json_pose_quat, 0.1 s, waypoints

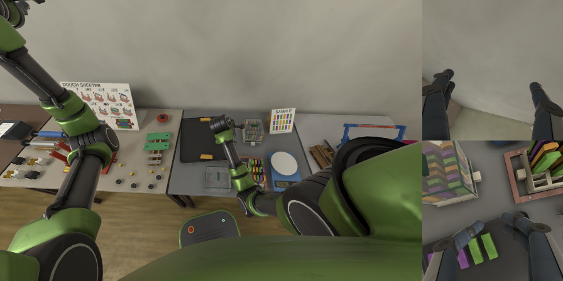R 515 -255 97, -11 -34 -93, -91 41 -4, 31, tips 0 -24 146, 12 23 146, -12 24 147. L 715 346 728, 94 17 28, 26 16 -95, 126, tips 0 75 145, 12 -74 147, -12 -74 147. Base. Head -14 57. Camera 103 -16 781, 53 -13 -84, -24 -97 0
{"right": {"position": [0.515, -0.255, 0.097], "rotation": [0.141, 0.531, -0.827, 0.117], "gripper": 0.031, "thumb": [0.000, -0.024, 0.146], "index": [0.012, 0.023, 0.146], "middle": [-0.012, 0.024, 0.147]}, "left": {"position": [0.715, 0.346, 0.728], "rotation": [0.642, -0.436, 0.410, -0.479], "gripper": 0.126, "thumb": [0.000, 0.075, 0.145], "index": [0.012, -0.074, 0.147], "middle": [-0.012, -0.074, 0.147]}, "base": [0.000, 0.000, 0.000], "head": [-0.242, 0.994]}

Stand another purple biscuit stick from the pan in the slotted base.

{"right": {"position": [0.596, -0.250, 0.087], "rotation": [0.092, 0.559, -0.821, 0.076], "gripper": 0.030, "middle": [-0.012, 0.023, 0.147]}, "left": {"position": [0.714, 0.346, 0.728], "rotation": [0.640, -0.438, 0.412, -0.477]}, "base": [0.000, 0.000, 0.001], "head": [-0.240, 0.994]}
